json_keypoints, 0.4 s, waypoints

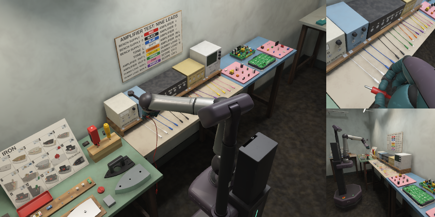R 504 117 1060, 25 24 -94, 34 -93 -14, 0, tips 18 35 106, 19 55 108, 7 45 63, -10 43 56, -22 42 51. Base. Camera -466 764 2113, 59 -47 -65, -66 -75 -6
{"arm": {"points": [473.1, 88.1, 1172.7, 500.1, 126.0, 1061.7, 507.0, 107.4, 1058.8], "thumb": [17.7, 35.4, 106.0], "index": [18.6, 55.3, 108.1], "middle": [6.7, 45.4, 63.1], "ring": [-9.8, 43.0, 56.2], "little": [-22.1, 42.1, 51.2]}, "base": [0.0, 0.0, 0.000]}

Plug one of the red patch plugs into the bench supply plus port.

{"arm": {"points": [558.9, 89.5, 1030.6, 607.2, 108.7, 922.0, 607.5, 88.5, 920.5], "thumb": [17.9, 41.0, 103.4], "index": [19.6, 49.3, 104.3], "middle": [6.7, 45.0, 63.4], "ring": [-9.9, 42.9, 56.0], "little": [-21.8, 42.2, 51.2]}}
